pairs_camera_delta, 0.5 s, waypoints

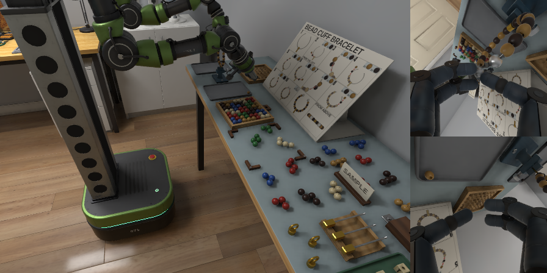R 165 -272 1001, 18 4 98, -74 -65 16, 15, tips 0 -16 129, 12 15 131, -12 15 130. L 81 -386 1031, 9 98 -18, 70 6 71, 2, tips 0 11 129, 12 -11 131, -12 -7 130. Base. Camera 1308, 0 -77 -63

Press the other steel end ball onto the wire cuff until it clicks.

R: grip=-1 thumb thumb_x=+0 thumb_y=+1 thumb_z=+0 index index_x=+0 index_y=+0 index_z=+0 middle middle_x=+0 middle_y=+0 middle_z=+0 | L: position x=+1 y=+9 z=-1 rotation rx=-0.9 ry=+0.0 rz=-1.1 grip=-2 thumb thumb_x=+0 thumb_y=-1 thumb_z=+0 index index_x=+0 index_y=+4 index_z=-2 middle middle_x=+0 middle_y=+0 middle_z=+0 | base forward=+0 left=+0 turn_left=+0.0
